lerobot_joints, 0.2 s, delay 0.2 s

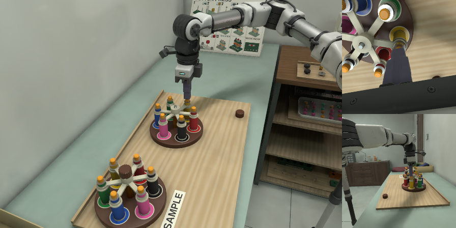R joints 47 100 -84 108 -78 92 -125, 705 71 125, 1 1 -100, 14 -99 0, 0. Torso joints 524. Base. Camera 406 742 576, 39 -71 -58, -89 -45 -5
{"j1.pos": 46.6, "j2.pos": 100.4, "j3.pos": -83.7, "j4.pos": 108.3, "j5.pos": -78.4, "j6.pos": 92.1, "j7.pos": -125.3, "grip.pos": 0, "t1.pos": 523.7, "forward.pos": 0.0, "left.pos": 0.0, "turn_left.pos": 0.0}

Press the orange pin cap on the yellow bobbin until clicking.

{"j1.pos": 46.7, "j2.pos": 101.0, "j3.pos": -83.1, "j4.pos": 108.1, "j5.pos": -77.2, "j6.pos": 93.0, "j7.pos": -125.5, "grip.pos": 36, "t1.pos": 522.1, "forward.pos": 0.2, "left.pos": 0.1, "turn_left.pos": 0.0}
